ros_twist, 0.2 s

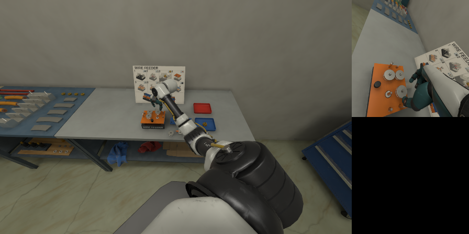R 575 -367 131, 0 0 -100, 98 18 0, 26, tips 14 18 124, 15 75 125, 7 43 74, -10 40 66, -21 39 60. Base. Head -43 47. Camera 52 -59 675, 50 -46 -73, -68 -74 0

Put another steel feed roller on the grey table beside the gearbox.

twist: {linear: {x: -0.001, y: 0.001, z: -0.016}, angular: {x: 0.00, y: 0.00, z: 0.00}}
gripper: {position: 0.026}
thumb: {thumb_x: 0.000, thumb_y: 0.000, thumb_z: 0.000}
index: {index_x: 0.000, index_y: 0.000, index_z: 0.000}
middle: {middle_x: 0.000, middle_y: 0.000, middle_z: 0.000}
ring: {ring_x: 0.000, ring_y: 0.000, ring_z: 0.000}
little: {little_x: 0.000, little_y: 0.000, little_z: 0.000}
cmd_vel: {linear: {x: 0.000, y: 0.000}, angular: {z: 0.00}}
head: {pan: 0.00, tilt: 0.00}
